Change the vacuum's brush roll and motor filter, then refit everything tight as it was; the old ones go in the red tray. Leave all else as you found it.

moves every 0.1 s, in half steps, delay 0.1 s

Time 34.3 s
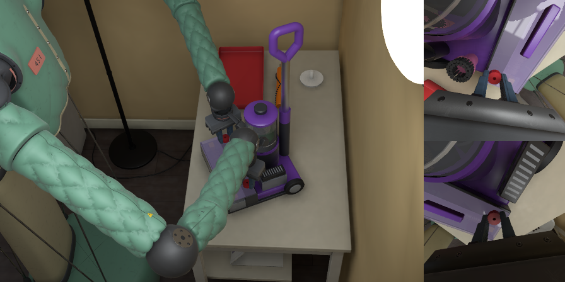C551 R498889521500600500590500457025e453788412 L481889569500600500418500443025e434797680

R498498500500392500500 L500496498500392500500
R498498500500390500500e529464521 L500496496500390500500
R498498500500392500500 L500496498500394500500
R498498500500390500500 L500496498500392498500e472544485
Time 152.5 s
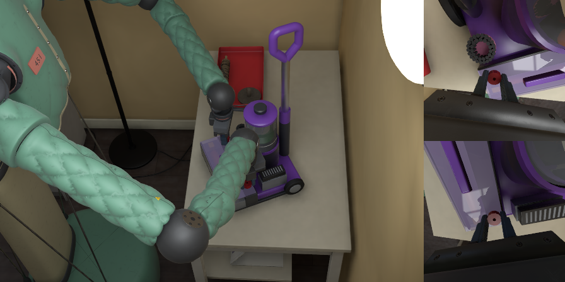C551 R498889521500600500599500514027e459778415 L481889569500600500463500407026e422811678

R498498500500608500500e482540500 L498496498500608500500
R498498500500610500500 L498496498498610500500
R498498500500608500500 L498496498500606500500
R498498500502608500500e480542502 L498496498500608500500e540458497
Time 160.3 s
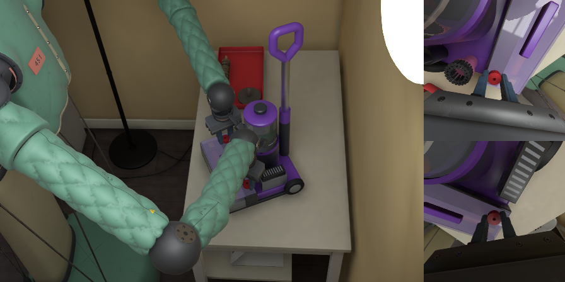C551 R497890521500600500570500429027e453788413 L481890568500600500403500475026e431800679

R500498502502608500500 L498496500500606500500
R500496502500610500500e476544505 L498496500500610500500
R502496502500610500500 L498496500500608500500
R502496502500610500500e477544509 L498496500500608500500e537460490
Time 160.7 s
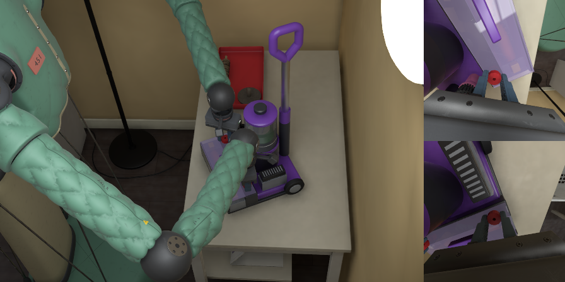C551 R497890521499600500496500400027e447797412 L481890568500600500416500554026e438792679

R502496500500610498500 L498496500500608500500
R502496500500610498500e473544511 L498496500500608500500
R502498500500608500500 L498496500500608500500
R500498500500572500500 L498496500500572500500
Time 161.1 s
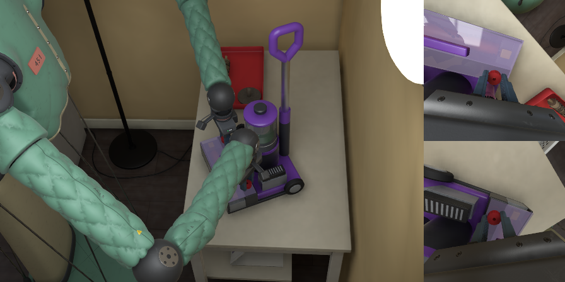C551 R498890522499600500424500435027e440807413 L481890569500600500483500598026e445783678

R500496498500528500500e499510508 L498496500500526500500
hold
hold
R500496498500500500510 L498496500500500500510
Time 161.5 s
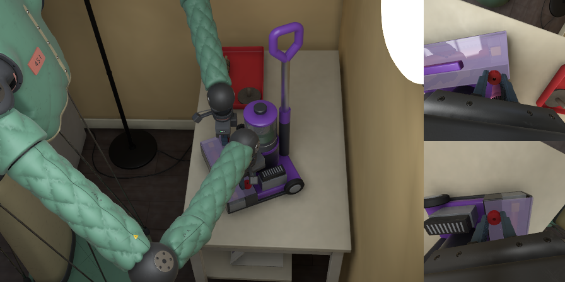C551 R498890522500600500411500454027e439808413 L481890569500600500504500600026e446782677

hold
hold
hold
R498498498500498500500 L500498498500496500500
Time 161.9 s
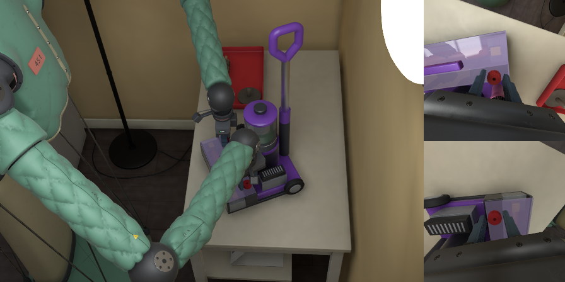C551 R498890522500600500411500454037e439808413 L481890569500600500505500600036e446782678

R498498500500464500500 L500498498500462500500e496512496
R498498500500418500500 L498498498500420500500
R498496500500394500500e535460504 L498496498500396498500
R498498498500392500500 L498498500500392498500
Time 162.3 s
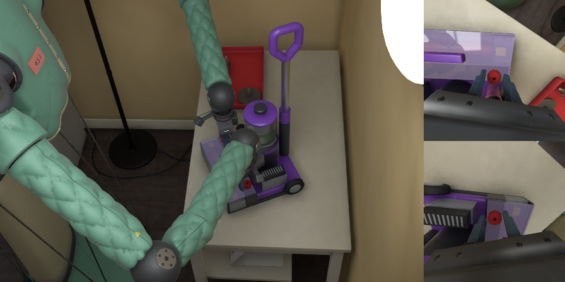C551 R498890522500600500429500429037e442805413 L481890568499600500474500597036e444785678

R500496498500394500500e533460506 L498498500500392500500
R498496500500394500500 L498498500500392500500
R498496500502392500500e531462510 L498498498500392500500e477538495
R498498498500392500500 L498498498500392500500
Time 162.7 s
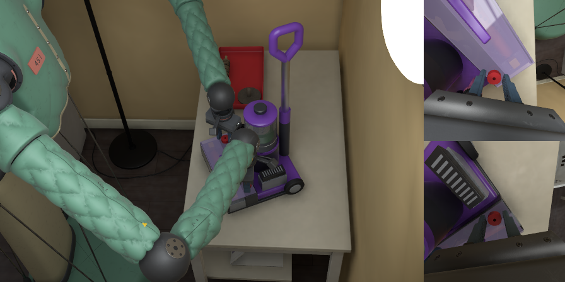C551 R498890522500600500513500401037e450793412 L481890569500600500407500538036e435796680

R500496498500392500500e530462513 L498496498500392500500
R498498500500390500500 L498498498500392500500
R498496498500392500500e528464515 L498498498500392500500
R496498498500394500500 L498498498500392500500
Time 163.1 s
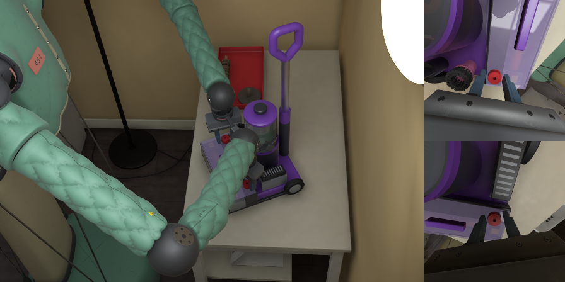C551 R498890522500600500582500443037e455784413 L481890569500600499410499457036e428805679

R498496500500392500500 L498496500502392500500e474542487
R498496500500392500500e529466523 L498498500502394500500
R500496500500392500500 L500498498500394500500
R498498498500390500500 L498498498500390500500
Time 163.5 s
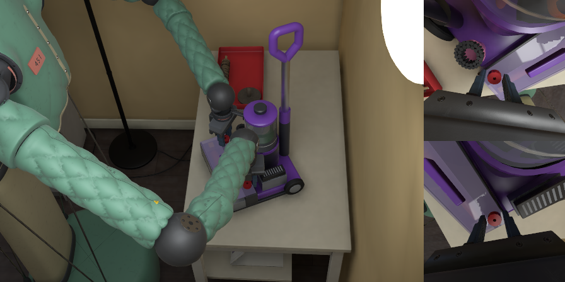C551 R498890522500600500598500521037e461776416 L481890569500600500470500405036e420814677

R496498498500392500500e523470522 L498498498500390500500
R500496498500394500500 L498498498500394498500
R498496498500394500500 L498498500502394498500e469544473
R498498500500390500500 L498498498500390500500
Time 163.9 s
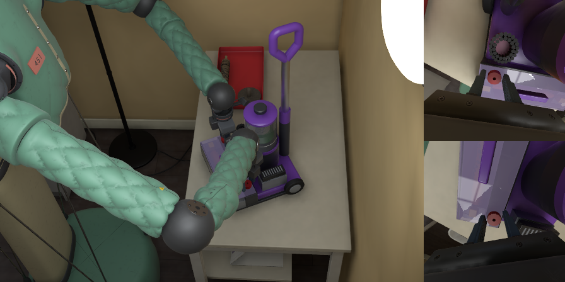C551 R498890522500600500559500580037e464770418 L481890569500600499540500408036e413822674

R500496500500390500500e523468528 L500496498500390500500
R498498498500394500500 L498498500502394500500
R498496498500392500500 L498498498500392500500e461550458
R496496498500394500500 L498498498500396500500
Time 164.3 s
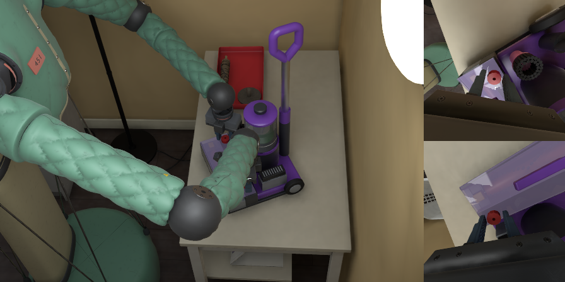C551 R498890522500600500471500596037e469761423 L481890569499600500598500478036e401835666

R498496500500428500500 L498498498502428500500
R498498498500472500500 L498498498502472500500
hold
R500498498500500500463 L498498500500500498464
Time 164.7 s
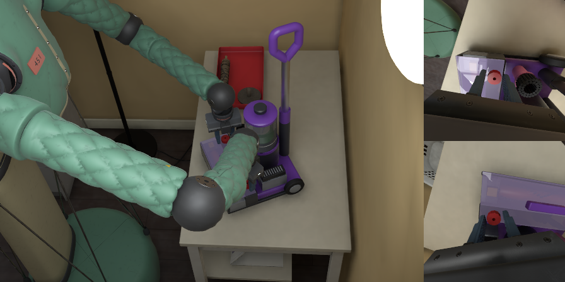C551 R498890522500600500434500575037e470759424 L481890569499600500598501520036e396840662

Re503502510
R498496500
hold
hold
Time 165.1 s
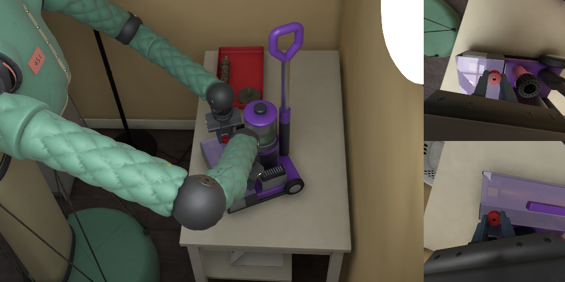C551 R498890522500600500434500575025e470758425 L481890569500600500598500521025e396839662

hold
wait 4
R498494498500544500500 L498496498500544500500
R498494498500588500500 L498496498500588500500e554456530
R498494498500604500500 L498496498500604500500
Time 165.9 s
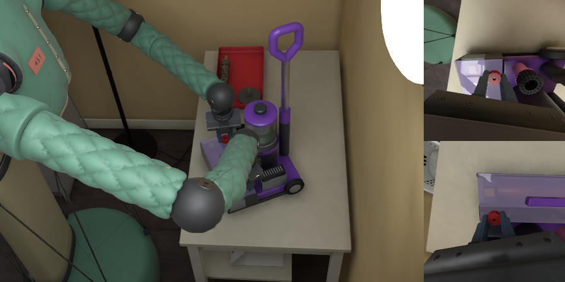C551 R498890522500600500461500592025e469761423 L481890569500600500599500488025e401835666

R498496498500604500500e487532491 L498496498500604500500
R498496500500602500500 L498496498500604498500
R498496500500604500500 L498496498500606498500e553452520
R498494500500604500500 L498496498500604498500
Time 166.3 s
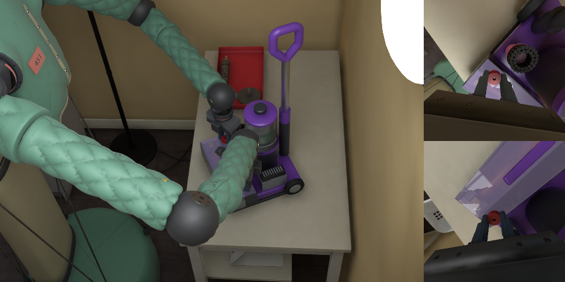C551 R498890521500600500538500593025e465768419 L481890569499600500561500421025e411824673

R498494500500604500500e483538492 L498496498500604498500
R498494500500602500500 L498496498500602498500
R498494500500604500500e486536498 L498496498500602498500
R498494500500604500500 L496496498500602498500
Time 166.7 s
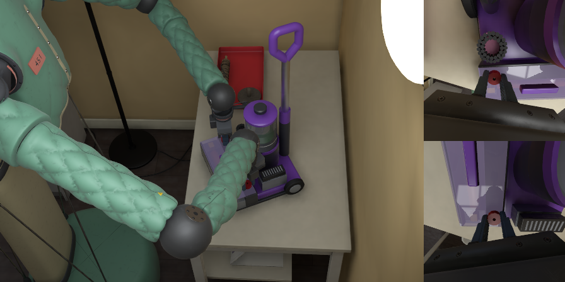C551 R498890521500600500592500538025e461775416 L481890569500600500487500401025e419815677

R498496502500604500500 L496496498500604498500e543456505
R498496502500602500500 L496496500500604500500
R498496502500604500500e482538502 L498496500500604500500
R500496502500604500500 L498496500500602500500
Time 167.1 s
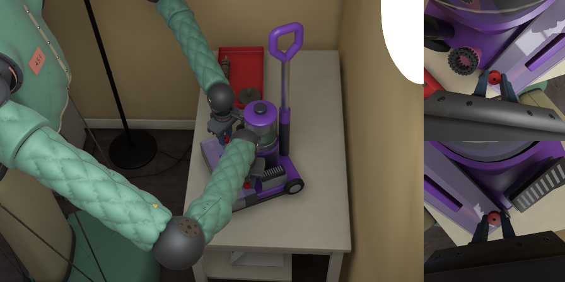C551 R498890521500600500592500461025e456783414 L481890568500600500420500440025e427805679

R500494502500602500500 L498496500500602500500
R500494502500604500500e480540502 L498496500500606500500
R500494500500602500500 L498496500500602500500
R500496500500604500500e481538506 L498496500500604500500e538460494
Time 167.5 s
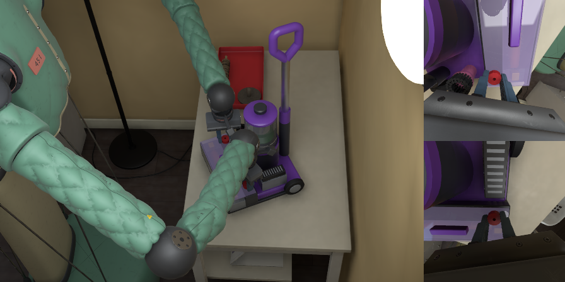C551 R498890521500600500538500408025e451792412 L481890568500600500401500513025e434797679

R500496500500598500500 L498496500500598500500
R500496500500572500500 L498496500500570500500
R500494500498540500500 L498496500500540500500
R500494500498524500500 L498496500500526500500
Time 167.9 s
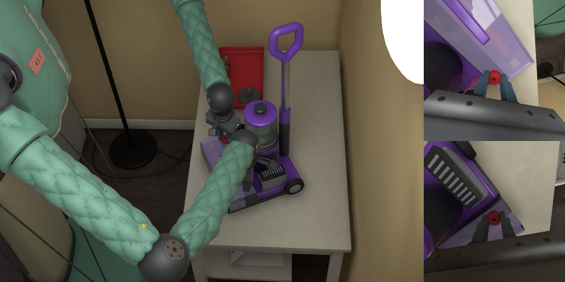C551 R498890521500600501487501401025e447797412 L481890568500600500420500560025e438792679

R500494500498522500500 L498496500500522500500
R500494500498522500500e503504510 L498496500500522500500
R498496500500500500500 L498496500500500500500
hold
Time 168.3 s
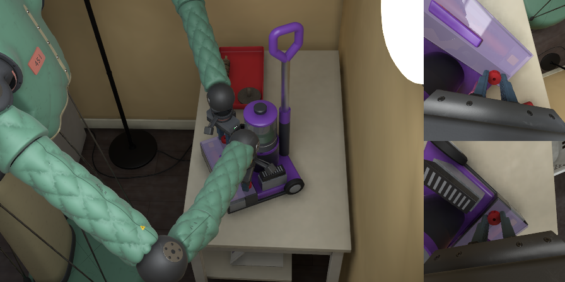C551 R498890522500600500475500403025e446798412 L481890568500600500428500570025e439790679

hold
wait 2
R498496498500500500500 L498496500500500500500
R498496498500510500500 L498496500500508500500
R498496498500520500500 L498496500500516500500
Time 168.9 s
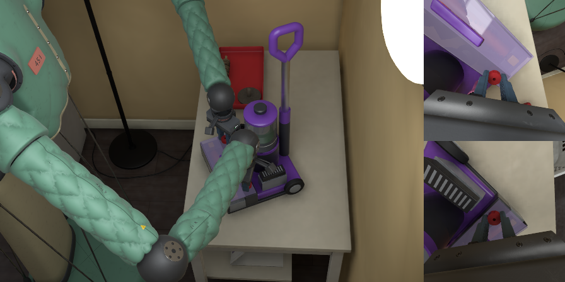C551 R498890522500600500476500403025e446799412 L481890568500600500428500569025e439790679

R498496500500516500500 L498496500500514500500
R498496500500508500500
hold
hold
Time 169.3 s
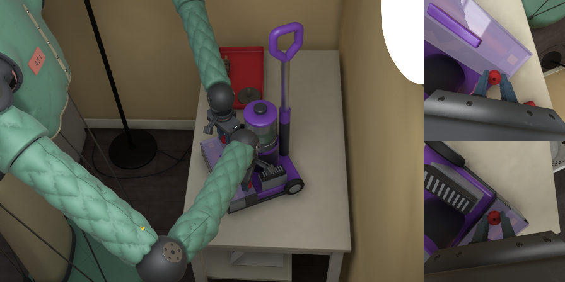C551 R498890522499600500469500405025e445799412 L481890568500600500432500573025e439790679

R498496500500504500517 L498496500502504500517
hold
hold
R498498498 L498498498
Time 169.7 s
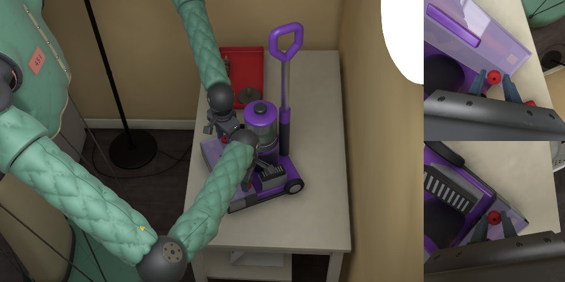C551 R498890522499600500468500405042e445799412 L481890569500600500433500574042e440790679

R495486494500500498500 L498490498500500500500
R493462491 L494472501500498500500
R485438472500494500528 L481452506500488500528
R469420441500486500500 L459438513500474500500
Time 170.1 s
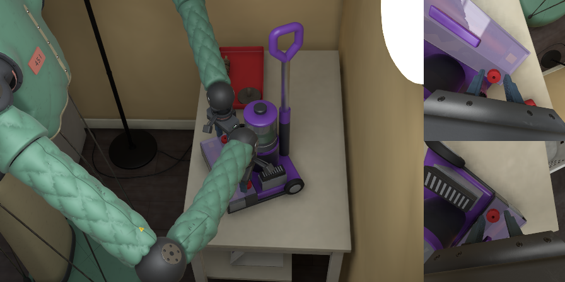C551 R497885520500600500468500405052e444796407 L480886569500600500431500573042e439788681

R459412422500482500500 L440430521500464498500
R454412417500482500500e471440419 L429426526500456500500
R462426428500484500500 L429428526500454500500
R472444445498488502500 L433434526500456500500e466480540
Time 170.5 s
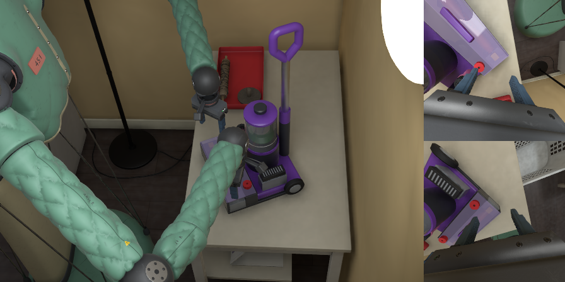C551 R488867504501600501480501402070e437784389 L467871574500600500413500550070e430785692

R484466470498492502500 L446446522500464500500
R495484489 L464462516500476502500
L479480508500486502500
hold
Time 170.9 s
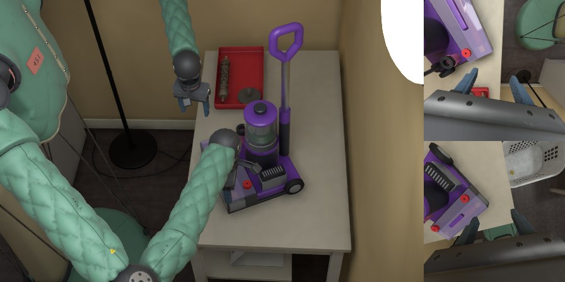C551 R486861498500600500485500401070e435781385 L457861578500600500404500529070e425782697

L496496500
R496498498
hold
hold
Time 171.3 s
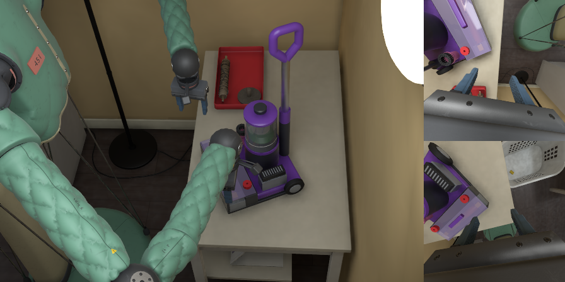C551 R486861498500600500485500401070e435781385 L457861578500600500404500527070e425782698

hold
R498500500
hold
R498498500
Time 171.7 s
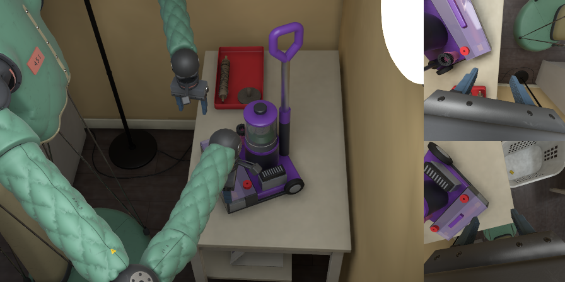C551 R485861498500600500485500401070e435781385 L457861578500600500404500527070e425782698

hold
hold
hold
hold
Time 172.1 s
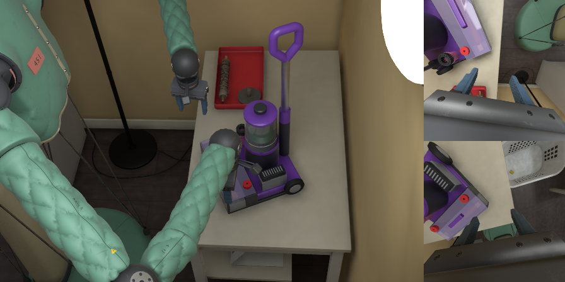C551 R485861498500600500485500401070e435781385 L457861578500600500404500527070e425782698

hold
hold
hold
hold
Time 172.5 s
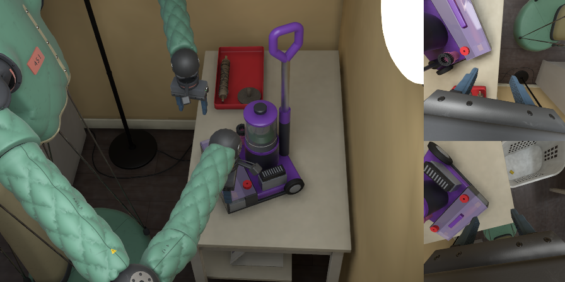C551 R485861498500600500485500401070e435781385 L457861578500600500404500527070e425782698

done
